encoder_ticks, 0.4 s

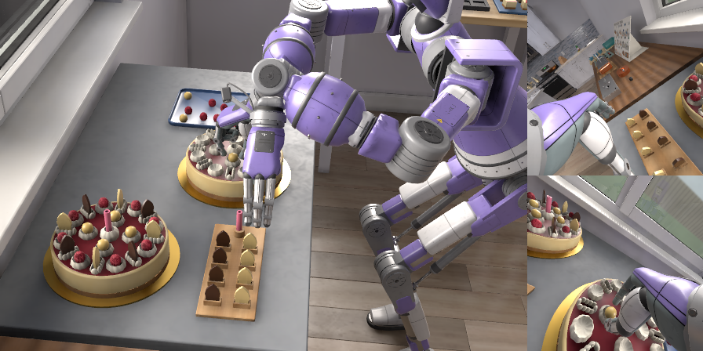R joints 129 -11 -94 67 -120 92 -82, 579 149 889, 0 0 -100, 94 -34 0, 16, tips 15 25 125, 15 69 126, 6 43 70, -10 41 63. L joints 126 59 -73 86 50 -115 92, 561 442 983, -1 0 -100, -18 -98 0, 96, tips 15 12 123, 21 -106 124, 4 -106 125, -13 -107 122. Torso joints 307. Base. Camera 678 1414 1756, -11 -80 -59, -99 10 4
3515,1923,974,2813,678,3096,1116,16,15,25,125,15,69,126,6,43,70,-10,41,63,3478,2714,1221,3030,2620,736,3093,96,15,12,123,21,-106,124,4,-106,125,-13,-107,122,307,0,0,2048

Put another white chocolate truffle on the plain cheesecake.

3540,2068,986,2928,688,3046,1023,25,15,19,124,15,75,126,6,43,74,-10,40,65,3478,2714,1221,3030,2620,736,3093,96,15,12,123,21,-106,124,4,-106,125,-13,-107,122,307,0,0,2048
